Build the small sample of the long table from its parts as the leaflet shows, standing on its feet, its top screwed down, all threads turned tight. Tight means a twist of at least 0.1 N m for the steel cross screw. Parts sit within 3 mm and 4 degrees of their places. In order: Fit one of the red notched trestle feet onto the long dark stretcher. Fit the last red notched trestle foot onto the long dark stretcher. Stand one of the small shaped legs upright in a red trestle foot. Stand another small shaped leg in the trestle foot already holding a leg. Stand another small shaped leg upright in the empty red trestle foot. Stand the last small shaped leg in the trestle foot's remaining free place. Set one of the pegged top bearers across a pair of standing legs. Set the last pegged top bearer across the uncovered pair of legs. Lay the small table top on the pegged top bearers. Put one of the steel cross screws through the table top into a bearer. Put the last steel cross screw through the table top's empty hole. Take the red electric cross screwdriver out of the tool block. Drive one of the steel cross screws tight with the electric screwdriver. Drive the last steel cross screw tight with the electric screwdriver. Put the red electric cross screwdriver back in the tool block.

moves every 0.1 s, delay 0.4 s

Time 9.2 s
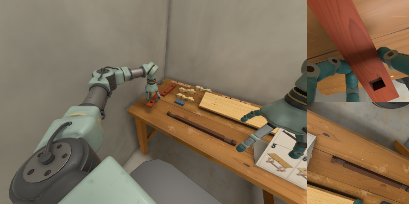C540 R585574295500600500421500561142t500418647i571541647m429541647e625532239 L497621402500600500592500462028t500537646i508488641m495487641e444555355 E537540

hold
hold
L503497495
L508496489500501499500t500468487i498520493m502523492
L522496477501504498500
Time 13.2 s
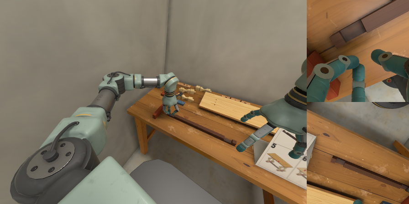C539 R585574295500600500421500561142t500418647i571541647m429541647e625532239 L528625374508600501585494447011t500526647i507497648m494498648e454560356 E537540

Lt500494500
Lt500494500
Lt500493500i499500499m501499499
L499498500t500504500i510493499m489492499
L497498502t500514500i518489499m482488499
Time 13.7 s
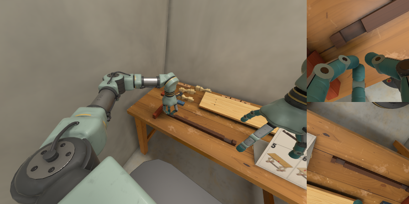C539 R585574295500600500421500561142t500418647i571541647m429541647e625532239 L528625374508600501585494447005t500517647i507497648m494498648e454560356 E537540

L494497506499500499500t500522499i523486499m476486499
L490497510498501498500t500517500i518489500
L486496515497501498500m489494500
L483496519496502497500t500504500
L481495521496502497500
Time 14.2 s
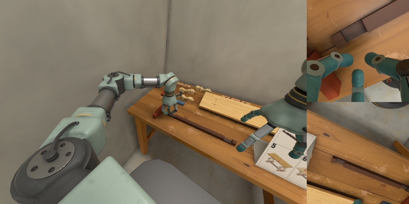C539 R585574295500600500421500561142t500418647i571541647m429541647e625532239 L527624375509600501585493447043t500531647i525486647m475486646e453560356 E537540

L480494523496502497500
L480495523496502497500
L480494523496501496500
L481495521496501497500
L482495520496501497500
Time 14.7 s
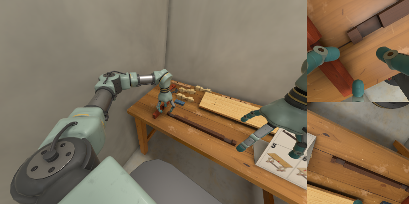C539 R585574295500600500421500561142t500418647i571541647m429541647e625532239 L520623383513599495583487446058t500537647i532481647m468482647e449560356 E537540

L486496515497501498500
L490497511498501498500
L494497506
hold
hold
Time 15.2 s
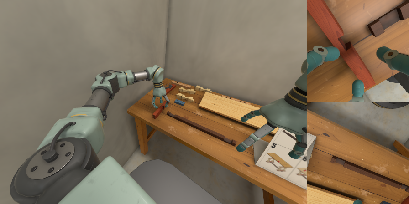C539 R585574295500600500421500561142t500418647i571541647m429541647e625532239 L513622391517598489581480445058t500537647i532481647m468482647e446559355 E537540

hold
L500499498
L500501498
L500503498
L500508498
L500513499
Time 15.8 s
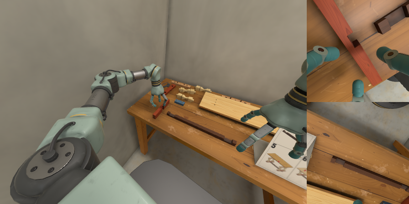C539 R585574295500600500421500561142t500418647i571541647m429541647e625532239 L512622393517598489581479445058t500537647i532481647m468482647e446559355 E537540

L501518498
L501521498
L500521498
L500519499
L500514499
